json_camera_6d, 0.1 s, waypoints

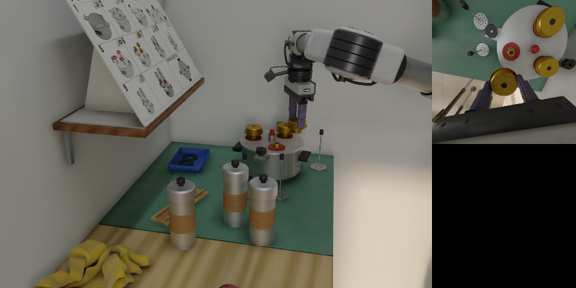R 234 -69 1291, 1 92 39, -21 -38 90, 53. Base. Camera 633, -1 -92 -38
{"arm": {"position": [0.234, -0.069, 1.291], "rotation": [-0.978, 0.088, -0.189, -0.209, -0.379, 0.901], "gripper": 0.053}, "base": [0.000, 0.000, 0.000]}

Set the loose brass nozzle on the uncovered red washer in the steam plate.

{"arm": {"position": [0.213, -0.078, 1.312], "rotation": [-0.766, 0.256, -0.590, -0.643, -0.296, 0.706], "gripper": 0.043}, "base": [0.000, 0.000, 0.000]}
